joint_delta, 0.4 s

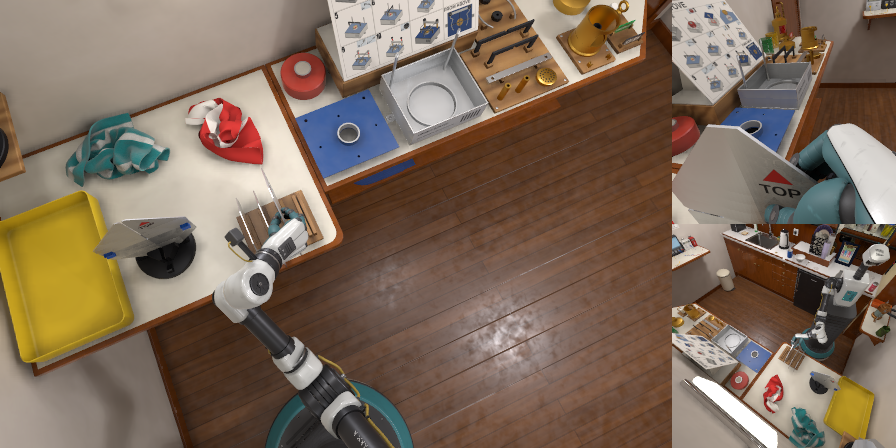R joints 38 0 85 -54 -89 109, 590 -379 172, 65 -31 -69, -35 -93 8, 0, tips 15 38 125, 21 52 125, 4 53 126, -13 52 122, -28 52 110. Torso joints 335. Base. Camera 291 -256 1133, 20 -19 -96, -69 -72 0

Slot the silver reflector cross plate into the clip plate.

R515500506500488483500t504530484i498484493m501494496r501493498l501496499 B500500500
